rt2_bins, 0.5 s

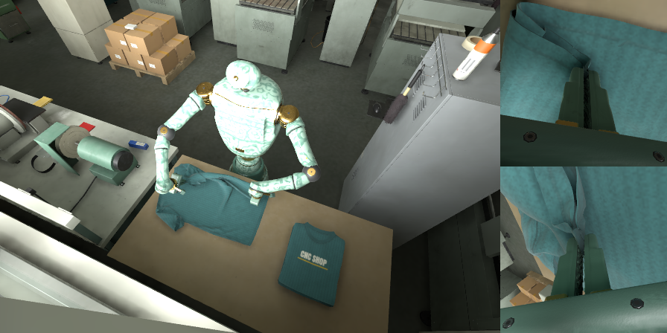R 429 -263 43, -64 0 -77, 77 -1 -64, 4. L 358 208 24, -21 0 -98, 98 1 -21, 3. Base. Camera 992 391 1283, -55 -21 -81, -38 92 2

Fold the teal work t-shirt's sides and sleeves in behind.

0 114 129 164 128 103 128 242 125 141 150 128 128 128 249 128 128 128
